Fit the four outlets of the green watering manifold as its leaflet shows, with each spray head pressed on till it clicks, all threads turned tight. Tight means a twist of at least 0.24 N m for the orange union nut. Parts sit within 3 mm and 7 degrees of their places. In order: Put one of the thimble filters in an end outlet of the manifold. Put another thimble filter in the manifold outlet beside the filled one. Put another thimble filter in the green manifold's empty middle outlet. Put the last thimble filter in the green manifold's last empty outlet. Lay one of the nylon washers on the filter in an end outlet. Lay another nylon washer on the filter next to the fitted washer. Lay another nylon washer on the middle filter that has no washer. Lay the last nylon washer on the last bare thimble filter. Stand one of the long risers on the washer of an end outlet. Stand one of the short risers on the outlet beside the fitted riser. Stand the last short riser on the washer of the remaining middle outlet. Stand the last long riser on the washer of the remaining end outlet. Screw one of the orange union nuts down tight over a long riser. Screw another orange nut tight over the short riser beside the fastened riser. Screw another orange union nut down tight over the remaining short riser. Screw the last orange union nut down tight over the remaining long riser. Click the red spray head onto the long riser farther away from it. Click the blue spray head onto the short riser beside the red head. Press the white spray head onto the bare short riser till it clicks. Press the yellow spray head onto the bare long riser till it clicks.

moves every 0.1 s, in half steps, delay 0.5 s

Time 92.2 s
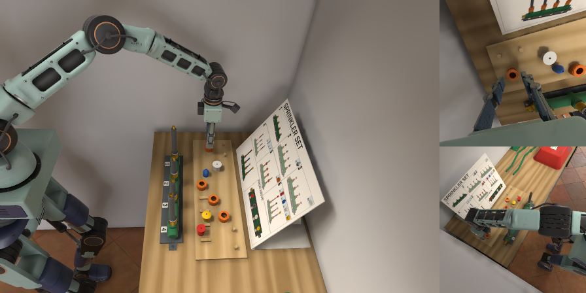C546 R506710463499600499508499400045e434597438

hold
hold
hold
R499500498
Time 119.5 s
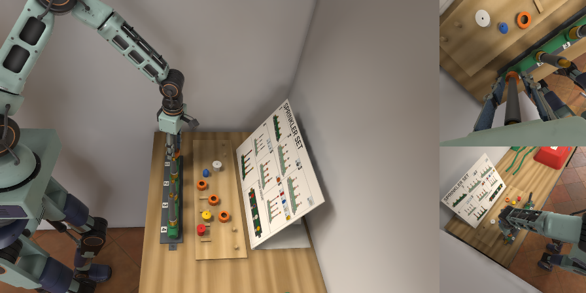C546 R474704441499600500482500402045e410575440

R500498500500390500500
R500500500500390500500
R499500498500388500500
R500500500500390500500e518494471
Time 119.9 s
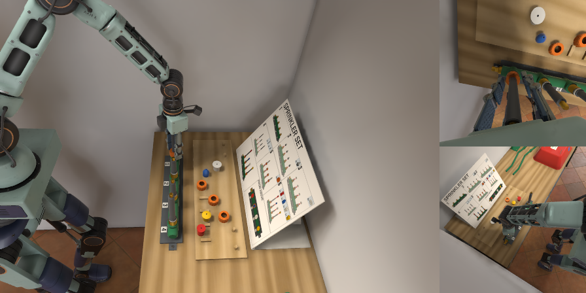C546 R474704441500600500570500428045e416570430

R500500500501388502500
R500500500501388502500
R500500500502388499500
R500500500502388499500e515498470
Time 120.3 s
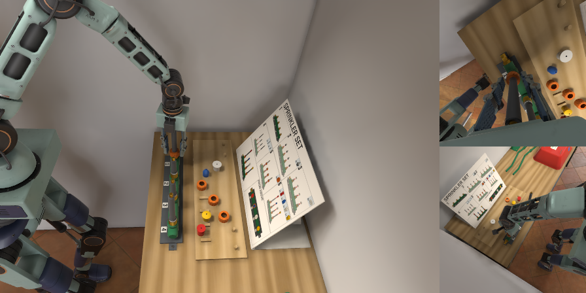C546 R474704441499600500600501494045e418569424

R500500500500388500500
R500500500500390500500
R500500500500414500500
R499500498501458502500
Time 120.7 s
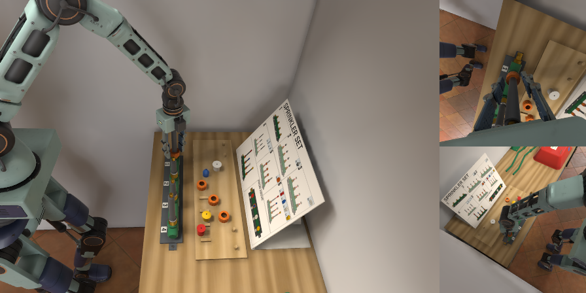C546 R474704441499600499571501571045e423568417

hold
hold
hold
R501500502502500499460
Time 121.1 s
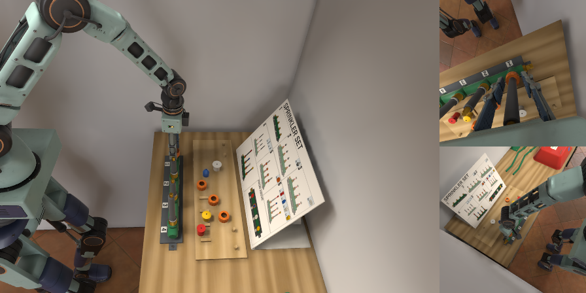C546 R474704441500600499494501600045e427568410

R501500502502500499460
R498500501500500500460
R498500501500500500461
hold
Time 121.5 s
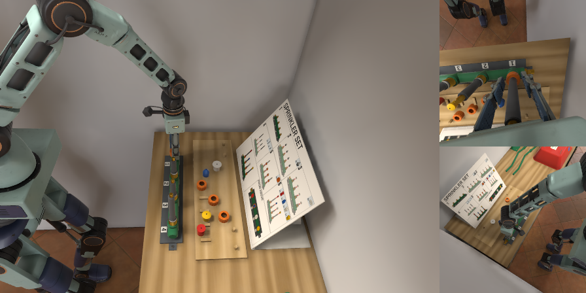C546 R474704441499600500476500597045e428568408

hold
R498500501500526500500
R498500501498570501500e486498528
R498502501498602501500
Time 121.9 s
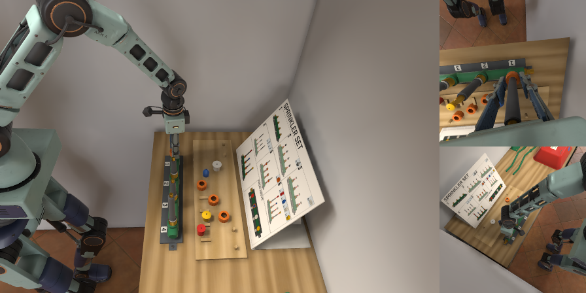C546 R474704441499600500475500597035e428568408

R498502501498612501500
R498500501498614501500
R498500501498614501500e478504540
R498500501498614501500
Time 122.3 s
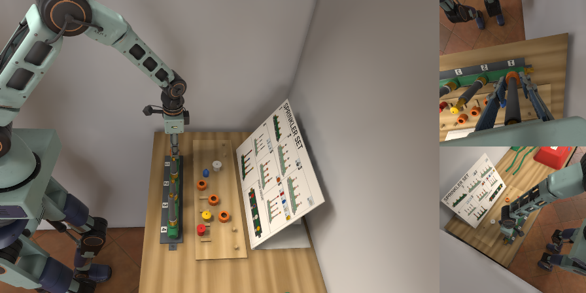C546 R474704441499600500490500600034e427568408

R498500501498612501500
R498500501499612503500
R498500501499612503500e481510541
R498500501499612503500
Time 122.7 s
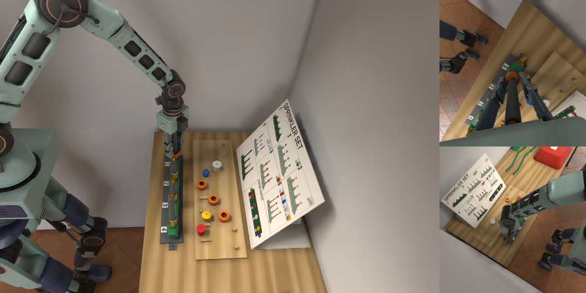C546 R474704441500600500567500574034e424567415

R498502501499612503500
R498502501499612503500
R498502501501610502500e483516536
R497500499501610502500
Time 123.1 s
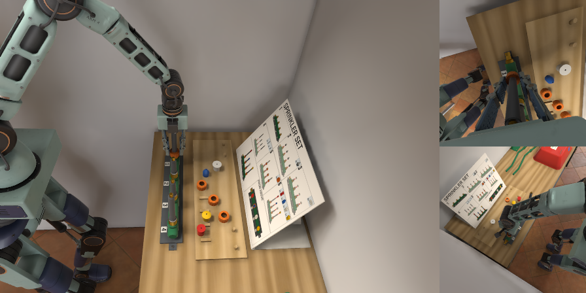C546 R474704441500600500600500498034e419568423

R497500499501612502500
R497500499501612502500
R498502501501612502500e482522538
R498502501500612500500
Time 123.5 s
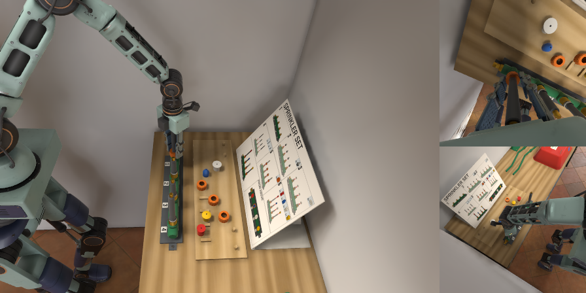C546 R474704441500600500565500424034e415570431

R498502501500612500500
R497502499500614500500
R497502499500612500500e481530537
R497502499498612501500
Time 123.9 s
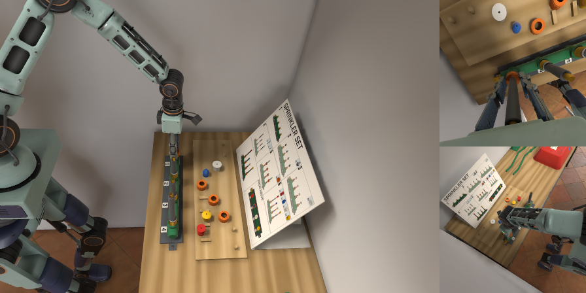C546 R475704441500600500487500401034e411574438

R498502501498614501500
R499502498498616501500
R498502494498616501500e485534530
R498502494498616501500
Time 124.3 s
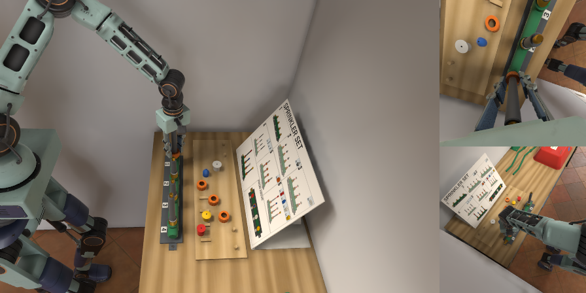C546 R475704441500600500412500453034e406580448

R499502498500616500500e488536527
R499502498500590500500
R497502499498546501500
hold
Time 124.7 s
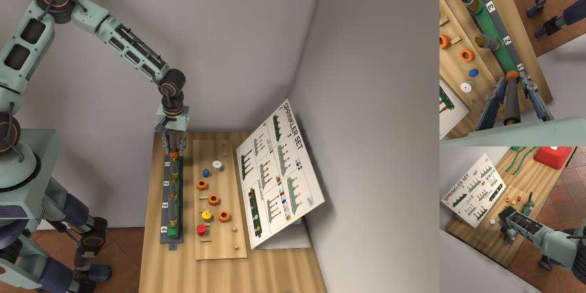C546 R475704442500600500403500524035e403585453

R499502498500504500500
hold
hold
R499502498500500500511
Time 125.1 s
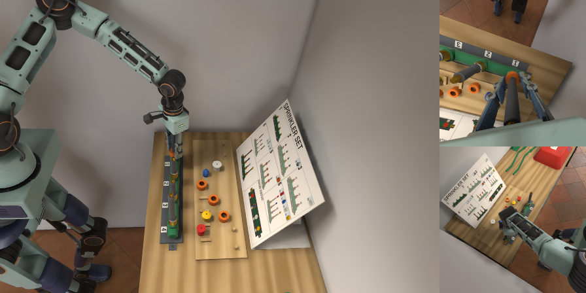C546 R475704441500600500442500581035e400591458

hold
R500498500
hold
R500488500
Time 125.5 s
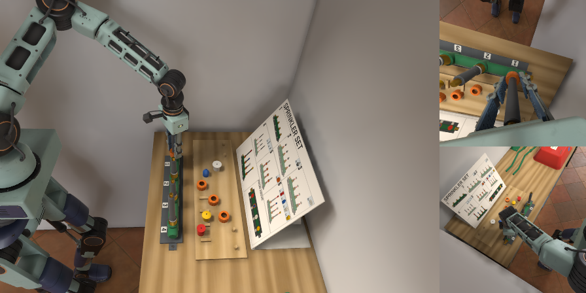C546 R475704441500600500444500583034e400592459

R500470500
R500442500
R500414500e477466486
R502396499
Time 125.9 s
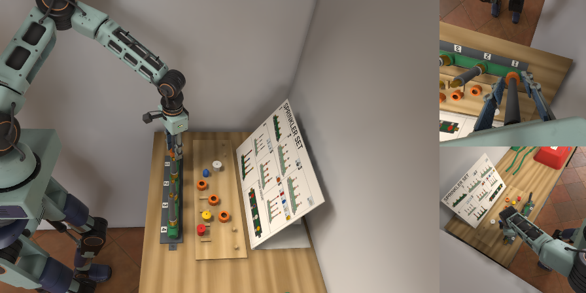C546 R474704441500600500444500583045e400592459

R500394500
R505396496499490503500
R511400491499470503500
R521422482498446501500e508462464
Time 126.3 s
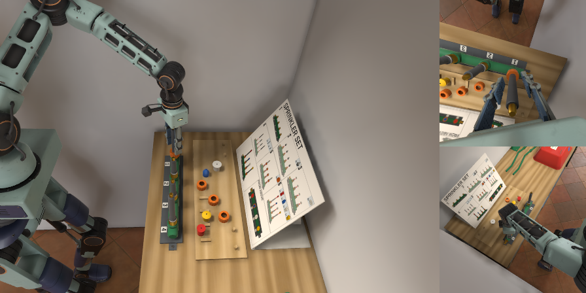C546 R474695441500600500444500583045e398588457

R528456473500424500500e524470464
R532494469501408502500
R534520468501402502500
R536538467500400500500
